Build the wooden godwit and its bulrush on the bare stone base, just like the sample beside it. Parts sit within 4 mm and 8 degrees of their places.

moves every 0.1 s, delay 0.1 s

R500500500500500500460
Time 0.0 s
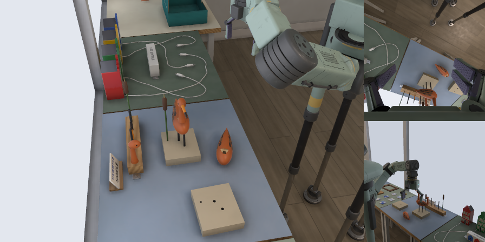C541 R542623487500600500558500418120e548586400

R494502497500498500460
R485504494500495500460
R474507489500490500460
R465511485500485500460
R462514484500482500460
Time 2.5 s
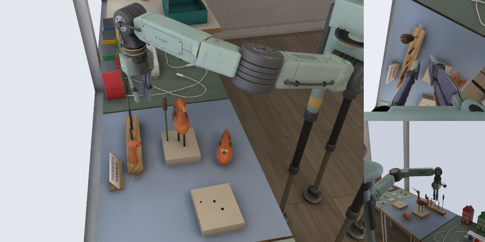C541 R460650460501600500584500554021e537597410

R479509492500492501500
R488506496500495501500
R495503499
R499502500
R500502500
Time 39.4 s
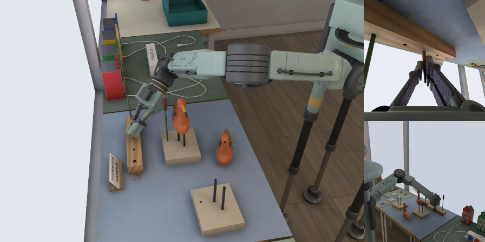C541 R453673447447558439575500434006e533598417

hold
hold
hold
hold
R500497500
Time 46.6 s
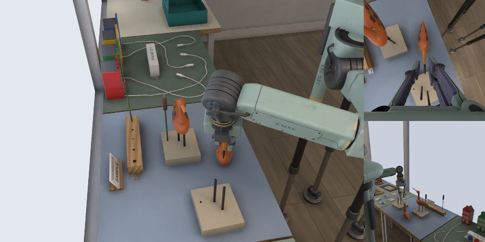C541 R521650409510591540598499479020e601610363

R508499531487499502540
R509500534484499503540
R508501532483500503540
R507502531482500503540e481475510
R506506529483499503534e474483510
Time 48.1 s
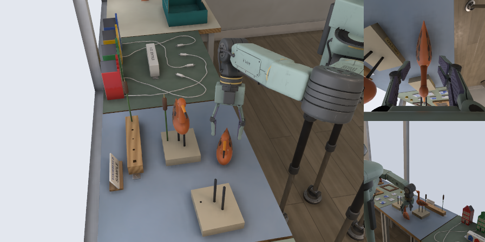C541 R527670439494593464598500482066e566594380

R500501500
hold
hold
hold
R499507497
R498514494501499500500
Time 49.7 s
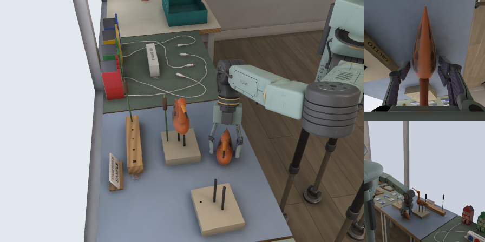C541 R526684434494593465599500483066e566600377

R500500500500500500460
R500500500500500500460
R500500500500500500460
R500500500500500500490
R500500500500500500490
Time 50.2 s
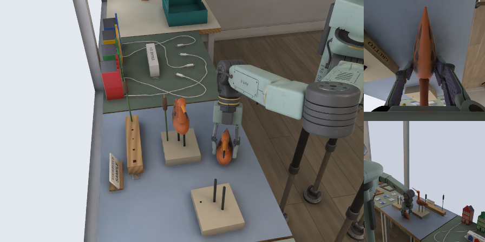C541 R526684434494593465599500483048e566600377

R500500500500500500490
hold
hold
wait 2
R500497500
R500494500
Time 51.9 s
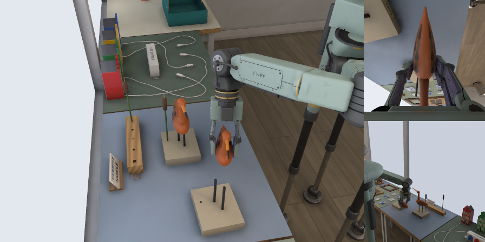C541 R523664415498594465600500496048e585591372

R495471454499485500500
R495478453499488499500
R494487456499493500500
R494495463499497500500
R495501473
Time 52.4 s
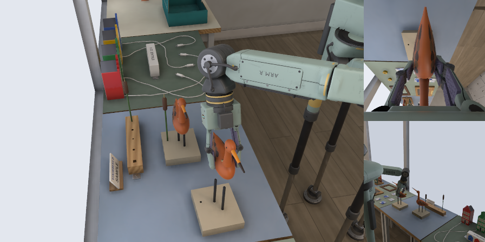C541 R519651391507593465598500520048e595588371

R496503482
R498503492
R500502498500500501500
R500502500
hold
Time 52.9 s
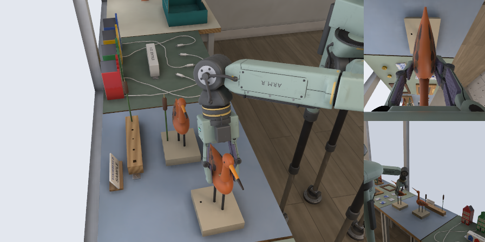C541 R517652382507593465598500520048e596589370

hold
R500500501
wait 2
R500500500
R500501500500499500500
R499503500499499500500
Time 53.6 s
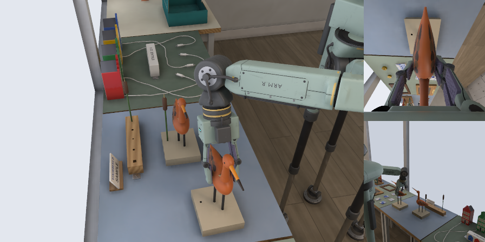C541 R517652382507593465598500521048e596589370

R499505500
R500505500
R501505500
R501505501
R501505501
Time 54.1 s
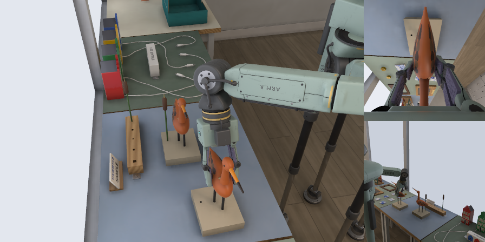C541 R517655382507593464598500521048e595590370

R501505501
R500505500
R499505499
R499505500
R500504500
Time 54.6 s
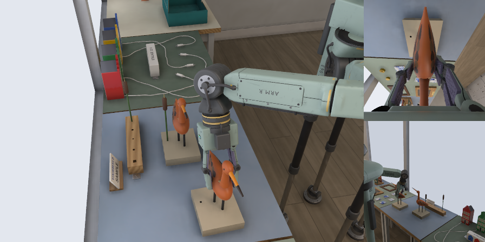C541 R517658382508593464598500521048e595591369

hold
R500500500
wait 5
R500500500500500500518
hold
hold
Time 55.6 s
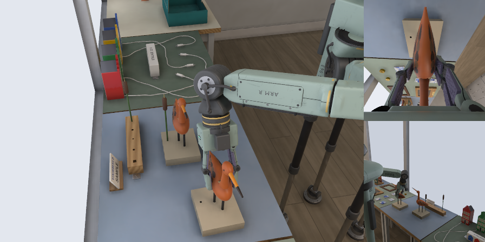C541 R517658383507593464598500521048e595592369

hold
hold
hold
R500497501
R500493502
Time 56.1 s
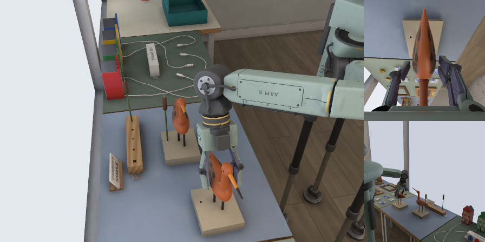C541 R517658383507593464598500521066e595592369

R499488504
R498484506
R498479508
R498475510
R495470511500500500462
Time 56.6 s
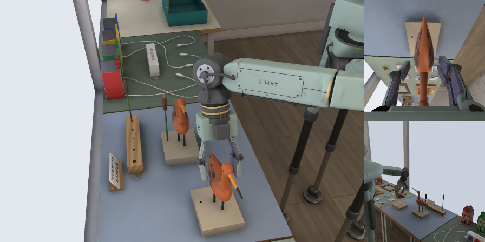C541 R516651385507593464598500521066e594588371

R490463513
R481460515
R471460517501500500500
R462465517503501501500
R456473517504501501500
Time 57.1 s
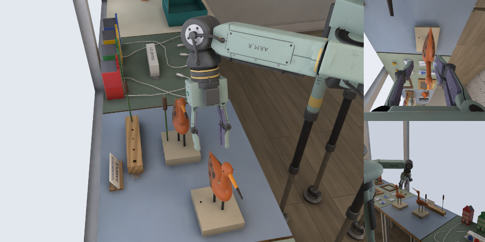C541 R509632393507593465598500521047e586580377

R452481521505501502500
R452490525505501502500
R454497531506501502500
R456502536506501502500
R460505541506501502500
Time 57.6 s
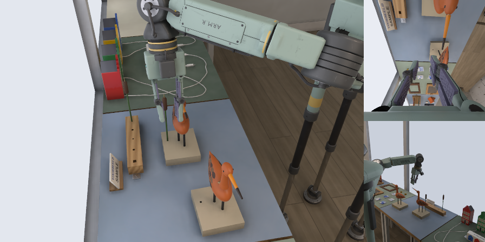C541 R485622407505597475598500520028e564580389

R464507545507501502500
R468508547507501503500
R470509548507502502500
R472509550506502502500
R473507549506501502500
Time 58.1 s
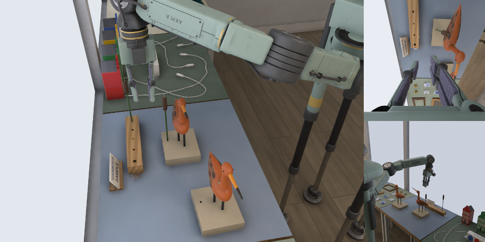C541 R467625432503599487598499518028e546586404

R473506550506501502500
R473506549506501501500
R474507546505501501500
R477506540504500501500
R481505531
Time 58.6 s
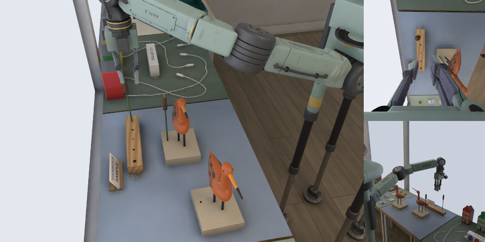C541 R454629459502600498599498516028e533592425

R487505521501500501500
R492505512
R497503504
R499501501
R500501500
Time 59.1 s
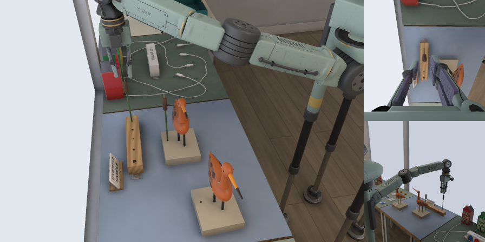C541 R449631470502600500599498516028e528594437

hold
hold
hold
R500506500
R500514500500501501500
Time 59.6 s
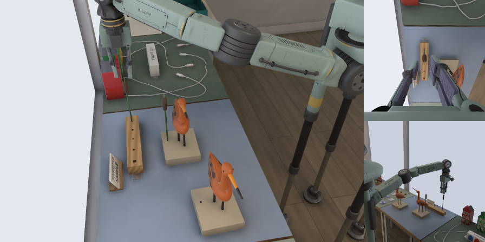C541 R449632470501600500599499516028e529594436

R500521499
R500522499
R500519500
R500515500
R501510500
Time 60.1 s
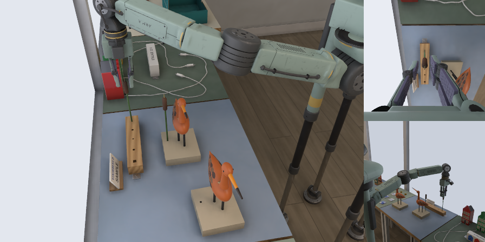C541 R449641470500600500599500515028e528598431

R500505500
hold
hold
R500500500500500500472
hold
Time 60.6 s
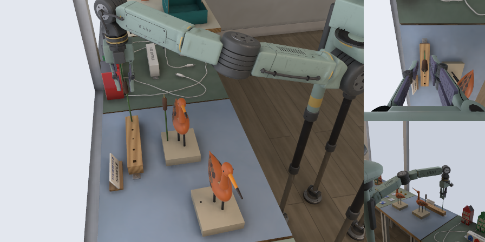C541 R449644470500600500599500515028e528599430

hold
hold
hold
hold
hold
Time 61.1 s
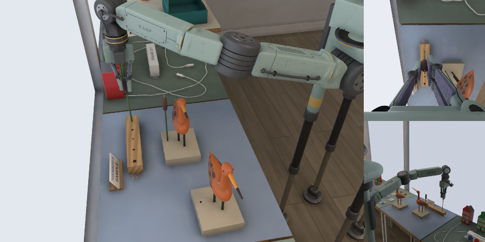C541 R449644469500600500599500515011e528599430

hold
hold
hold
R500497500
R500494500
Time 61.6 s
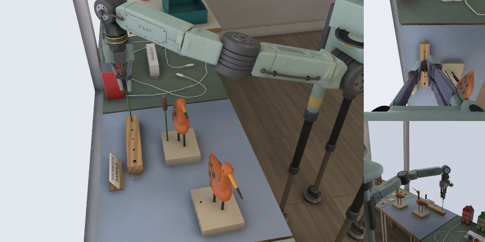C541 R449644469500600500599500515010e528599430

R500490500
R500488500
R500486500
R500484500
R500482500
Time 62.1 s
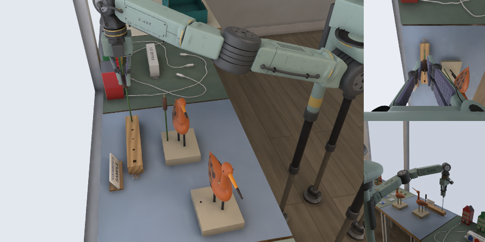C541 R449638469500600500599500515010e528597432

R501482499
R504487495
R508493488
R516496476500499500500
R523496467
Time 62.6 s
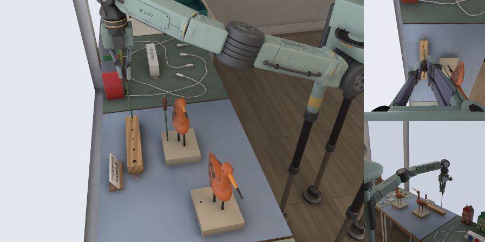C541 R451631466500600500599500515010e530594431

R527496460
R529497458501499499500
R529498457
R529498456500499499500
R529497456
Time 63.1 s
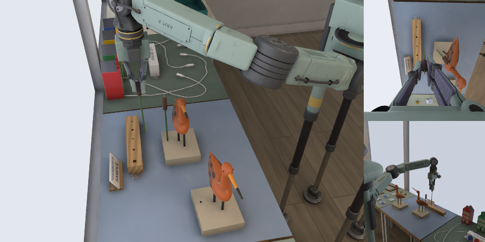C541 R465629444500600500599500517010e542591406

R529498455500499499500
R528499456
R527499456500499499500
R527500455
R527502455500499500500
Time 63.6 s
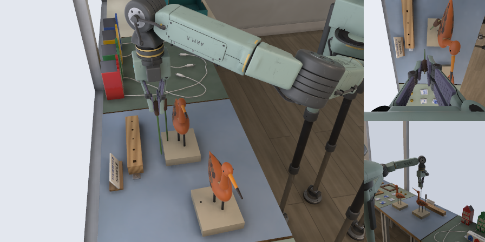C541 R479629419500600500598500518010e558590388

R528505457
R530508459500499499500
R533509464500499499500
R536510467
R533508472
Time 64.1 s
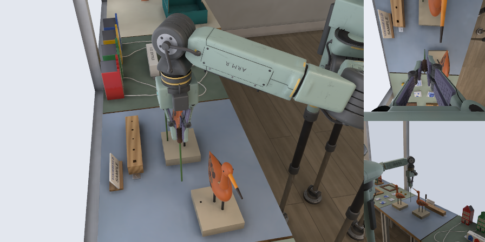C541 R494632396500600500598500520010e577593375

R528507476
R519506483
R513505489
R506504495
hold
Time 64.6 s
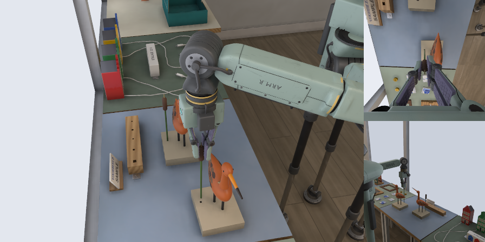C541 R505635386500600500598500520010e591595368

R499502500
hold
hold
R500500500
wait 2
R500501499
R499503499
R498505498
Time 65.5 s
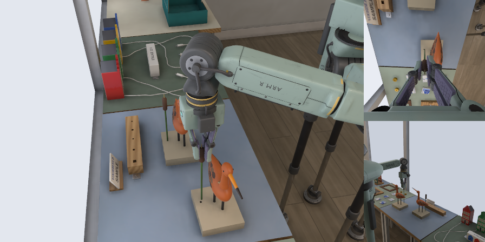C541 R505636386500600500598500520010e591596368

R499505499
R500505500
R500505501
R501506501499500501500
R501506500
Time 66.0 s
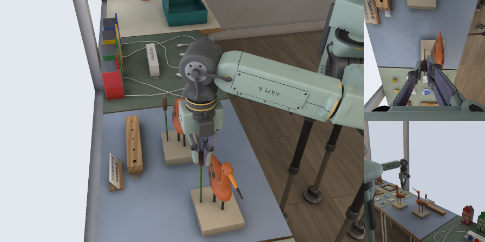C541 R504639386500600500598500520010e591597368

R502505500500500501500
R502505500500500501500
R502505500499500502500
R502505501
R502505501500500501500
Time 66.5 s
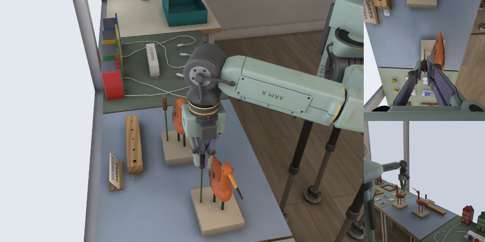C541 R505642386498600499598502520010e593599367

R502506500500500501500
R501505500
R500503500
R500500500
hold
